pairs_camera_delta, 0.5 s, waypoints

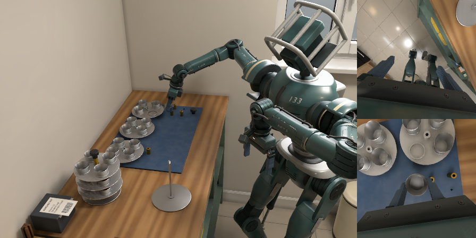R -51 -72 1940, -28 78 55, 19 -52 83, 51. L 273 148 1272, 4 86 51, -46 -44 77, 110. Base. Camera 1021, -4 -86 -51

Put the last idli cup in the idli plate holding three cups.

R: position x=-88 y=-12 z=+35 rotation rx=+0.4 ry=-1.5 rz=-0.5 grip=-8 | L: position x=+0 y=-1 z=+1 rotation rx=-0.1 ry=+0.0 rz=+0.0 | base forward=+0 left=+0 turn_left=+0.0
